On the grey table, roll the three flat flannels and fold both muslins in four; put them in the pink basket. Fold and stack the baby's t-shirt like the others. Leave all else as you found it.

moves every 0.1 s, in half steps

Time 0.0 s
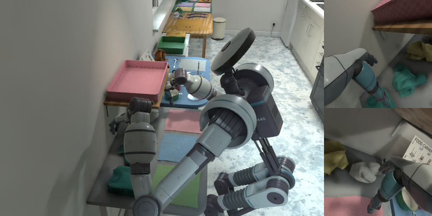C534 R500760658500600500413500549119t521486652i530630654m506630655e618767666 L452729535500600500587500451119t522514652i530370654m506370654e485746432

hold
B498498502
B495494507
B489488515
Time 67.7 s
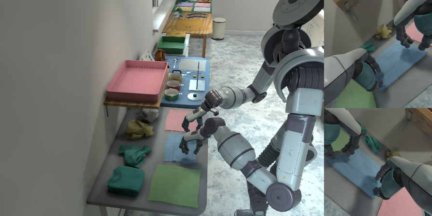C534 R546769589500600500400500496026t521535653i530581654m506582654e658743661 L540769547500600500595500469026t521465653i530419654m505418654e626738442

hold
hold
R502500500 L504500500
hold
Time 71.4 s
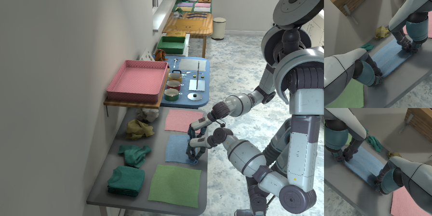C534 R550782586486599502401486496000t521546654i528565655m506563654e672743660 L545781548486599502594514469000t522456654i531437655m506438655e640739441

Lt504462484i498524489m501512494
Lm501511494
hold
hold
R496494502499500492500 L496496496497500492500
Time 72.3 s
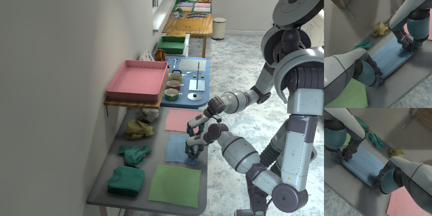C534 R549778586500600500400500496000t522546654i530564655m505562654e665744660 L544777548500600500595500469000t522455654i531437655m506439655e633739442

R480482503496500468500 L480482501496500468500
R474486506496500464500 L476484502496500464500
R472486506496500464500 L474486502496500464500
R470492506496500464500 L472490502496500464500
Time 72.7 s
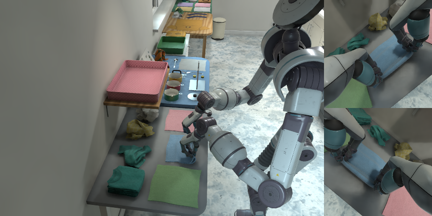C534 R546775587523597497403523496000t522546654i530564655m506561654e650744657 L541775548523597497592478469000t522455654i531437655m506439654e619739448

R470496506496500464500 L470498502494500464500
R468498506496500464500 L468500504494500464500
R466502506496500464500 L466502504496500464500
R468508506496500466500 L468508502496500466500
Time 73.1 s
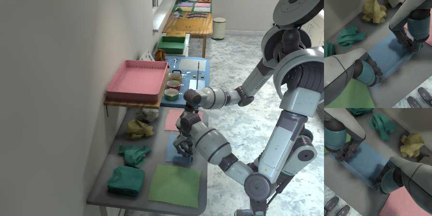C534 R540775588546589493411546495000t522546654i530564655m506561653e635744652 L535775549545589494584455470000t522455654i531437655m506439654e606739457

R470516506496500468500 L470516502496500468500
R472520504496500470500 L472520502496500470500
R474518504496500472500 L474518502496500472500
R482510503499500482500 L482510501497500482500
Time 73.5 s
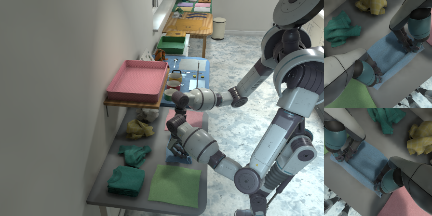C534 R536778588563577491422562493000t522546654i530564655m506561653e623742647 L531778549562578491573438472000t522455654i531437655m506439654e596738465

L492504501497500492500
R500500502
hold
L502500498
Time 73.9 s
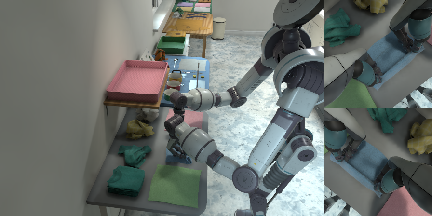C534 R536778588564577491423563493000t522546654i530564655m506561653e621742646 L531778549564577491572437472000t522455654i531437655m506439654e595738467

hold
hold
hold
hold
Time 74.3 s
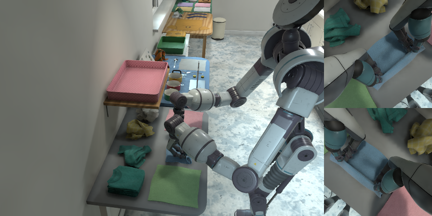C534 R536778588564577491423563493000t522546654i530564655m506561653e621742646 L530778549563577491572437472000t522455654i531437655m506439654e595738467

hold
hold
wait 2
Rt504536485i498476489m501492496 Lt504464485i498523490m500510495
Rt502526490i499485494m501498498 Lt502474490i498514494m500503497
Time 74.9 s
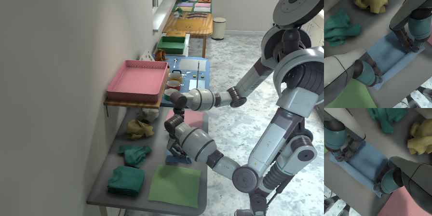C534 R536778588564577491423563493000t522546654i531564655m506561653e621742646 L530778549563577491572437472000t521455654i529437655m505440654e595738467

Rt500506496i499502498m500510500 Lt501493496i500497498m500491499
Rt499492499i499510500m500517501 Lt501507498i501486500m501483501
Rt499489499i499512498m500516501 Lt500510500i500483501m501484501
Rt500487500i500514499 Lt500512501i500487500m500489501
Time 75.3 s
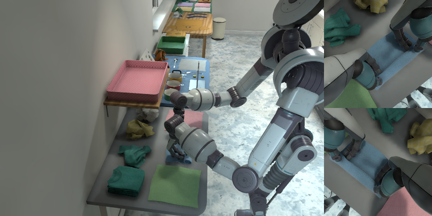C534 R536778589564577491423563493017t521539653i530575654m506578654e621742646 L530778549563577491572437472019t521461653i530421656m506422654e595738466

Rt500495501i500507500 Lt500505501i500496499m500496500
Rt500499500m500500501 Lt500501500i500501499
Ri500498500
Rt500501500m500499500 Lt500499500
Ri500499500
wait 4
R498500500
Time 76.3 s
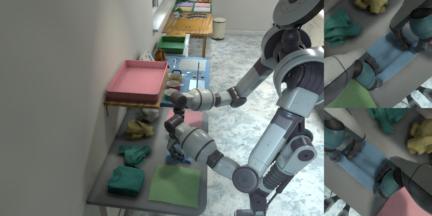C534 R536778588564577491423563493022t521536653i530579654m506579654e621742646 L531778549563577491572437472022t521463653i530420655m506421654e595738466

L498502500
R498500500
Lm500499501
L500500500
hold
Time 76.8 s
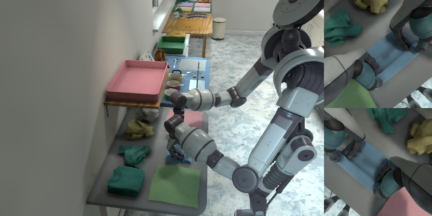C534 R535778588564577491423563493022t521536653i530579654m506579654e621741646 L530778549563577491572437472022t521463653i530420655m506421655e595738467

R494494500500500504500 L494494500500500504500
R486486501501500512500 L486486503501500512500
R482478503503500520500 L482478503503500520500
R488476503504500524500 L488476503504500524500
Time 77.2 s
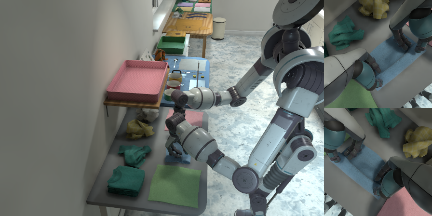C534 R532775589556583493417556494022t521537653i530579654m506579654e621741647 L527775550556583492578444472022t521463653i530420655m506420655e595737465

R494476500504500526500 L494476500504500526500m500500499
R496478500504500528500 L494478500504500526500
R500480500504500528500t500497500i500504500m500504500e530502526 L498480498504500528500t500503500i500497500m500497500
R510484499504500528500t500496500 L508484497504500530500t500504500i500496500m500496500
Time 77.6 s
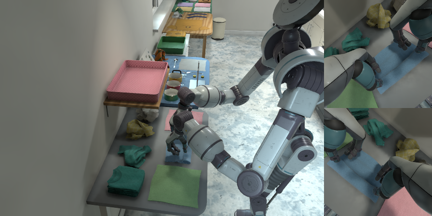C534 R531771589539592495408539496025t521535653i530581654m506581654e626742651 L526771550539592494587461470026t521465653i530419654m506419655e599737460

R518488499504500530500 L520488497504500530500i500497500
R522486496504500532500 L524486498504500530500m500499500
R524488496504500530500m500501500 L524488496504500530500
R522490496504500530500 L522490496504500530500
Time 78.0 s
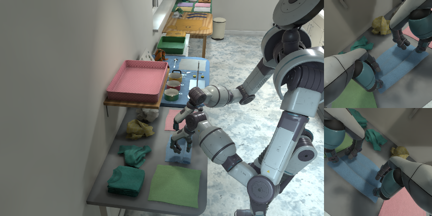C534 R534769588519598498402518496030t521533653i530583655m506583655e637743656 L529769550519598497593481469030t521467653i530417655m506417654e608738453

R520490499504500530500 L520490497504500532500
R520490497504500530500 L520490497504500532500
R518492497504500524500 L518492499504500524500
L510496497501500512500
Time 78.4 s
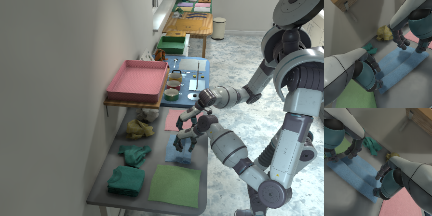C534 R537767588500600500400500497030t521533653i530583655m506583655e649743659 L532766549500600500595500469030t521467653i530417655m506417655e619739447

R502500500500500504500 L502500500
hold
hold
hold
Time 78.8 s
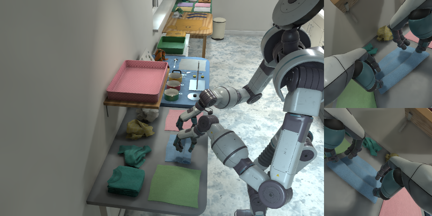C534 R537767588500600500400500497030t521533653i530583655m506583655e650743660 L532767549500600500595500469030t521467653i530417655m506417655e619739447

hold
R502500500
L500500500
hold
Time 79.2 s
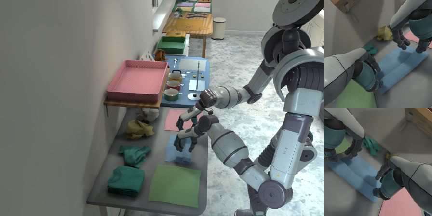C534 R537767588500600500400500497030t521533653i530583655m506583655e650743660 L532767549500600500595500469030t521467653i530417655m506417655e619739447

hold
Lt506498500i500494501m500499500
Lt534484497i501472501m500485504
Lt558460482i504436488m499445503
Lt555439462i506425472m500423491
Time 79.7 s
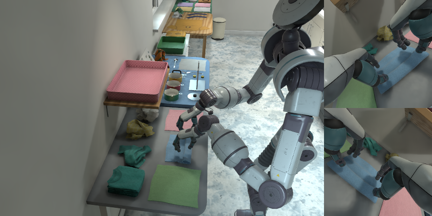C534 R537767588500600500400500497030t521533653i530583655m506583655e650743660 L532767549500600500595500469042t558451650i531383655m505393660e619739447

Lt524430449i506445469m501420468
Lt492443455i504473479m501451470
Lt483469477i502489489
Li501494494m500493492
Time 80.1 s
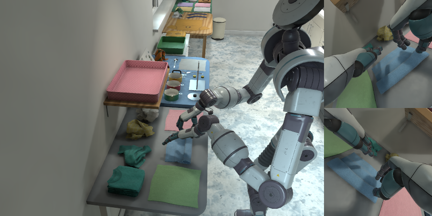C534 R537767588500600500400500497030t521533653i530583655m506583655e650743660 L532767549500600500595500469035t578376594i537326623m506314629e619739447

Lt494497499
Rt506502500i500506501m500501500 Lt497498499m500498498
Rt534516497i501528501m500515504
Rt558540483i504564488m499554503
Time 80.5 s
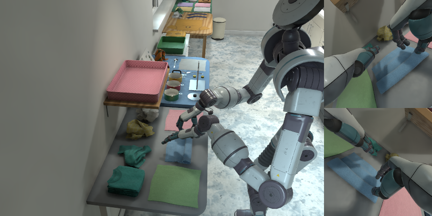C534 R537767588500600500400500497034t534537654i530594656m506588656e650743660 L532767549500600500595500469035t573372592i538323620m506310625e619739447

Rt555561463i506575472m500577491 Lt501500500
Rt524570448i506556469m501581468
Rt493557455i504528478 Lt501500500
Rt489530474i502512488 Lt499499500
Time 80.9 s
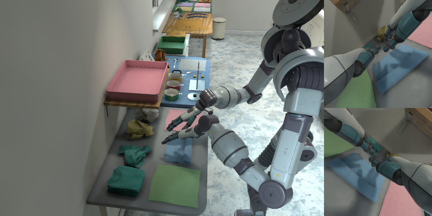C534 R537767588500600500400500497041t587615600i537672625m506683633e650743660 L532767549500600500595500469036t575373592i538323620m506310626e619739447

Rt490511491m500507493 Lt499500500
Rt492504499
R512508499500500504500i500501499m500501498 L512508497500500504500t497499500e513496487
R530524498501500512500 L530524494503498512500
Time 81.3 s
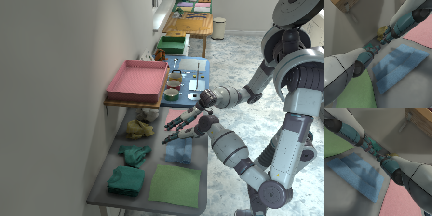C534 R538767588499600500400499497035t574627592i538677620m506689626e651743660 L533767549499600500595501469036t576373592i538323620m506310626e620738446

R548538497503502518500 L547538491503498518500t498499500
R556542496503504520500 L553540488503498520500
R554540496501504520500 L553540488503498520500
R552542496501502520500 L549542489503498520500t499500500
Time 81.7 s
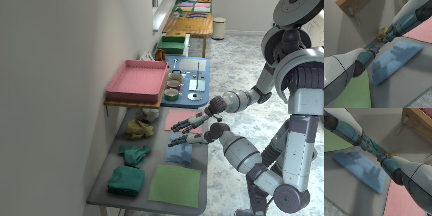C534 R547775588486599501401486499035t573628592i538677619m506689626e669743660 L542774547486599502595514471035t573372592i538323620m506310626e636738440

R552544496503502520500e588490500 L549544491503496520500
R552544496503502520500e588488494 L549544491503496520500
R552544496503504520500e587488488 L551544490501498520500
R552544496503504520500 L551542488501498520500
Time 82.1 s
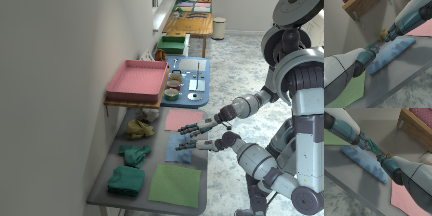C534 R557783587473596503404473501035t573628592i538677619m506689626e686741659 L551783545473596504593527474035t572372592i538323620m506310626e654737438

R552546496503504520500 L551544488503496520500e588490502
R552546496503502520500 L549544489503496520500
R542540497501502516500 L539540491501498516500
R522530498 L520530497
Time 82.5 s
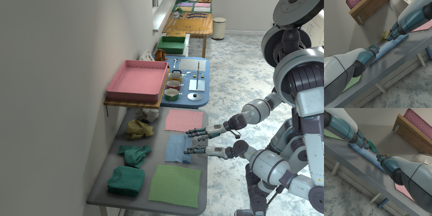C534 R567791586461592505408461502035t573628592i538677619m506689626e703739654 L561791543461592505589539477035t572372592i538323620m506310626e671735439

R502522500 L502522500
R494520502502500500500 L494520500
R496520500 L496522498500500500500
R498518500 L500520500
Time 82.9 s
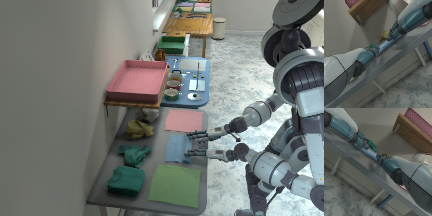C534 R566796586460591506409460502035t573628592i538677619m506689626e704739652 L560795543460591505588540477035t572372592i538323620m506310626e673735441

R500516500 L502514500
hold
hold
hold
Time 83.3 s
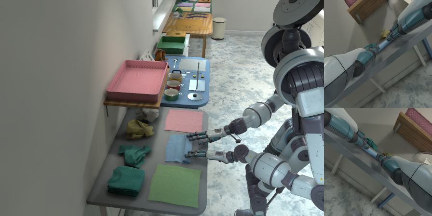C534 R567798586460591506409459502035t573628592i538677619m506689626e704739651 L560797543459591505588541477035t572372592i538323620m506310626e673736441

hold
R490500501 L488500503
R478500502 L476500506
R468500504e472510504 L470500506e472510506
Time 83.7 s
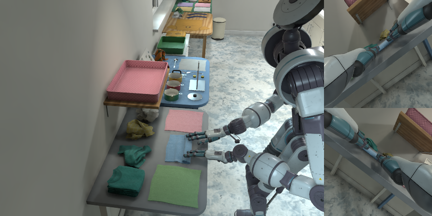C534 R565797586460591506409459502035t573628592i538677619m506689626e703740651 L558797543459591505588541477035t572372592i538323620m506310626e671737442

R468500504e470510504 L470502504e472510504
R470500504e472508504 L470500504e474508506
R472500502e474508500 L472500506e476508508
R472500502e476508500 L470498506e476508508
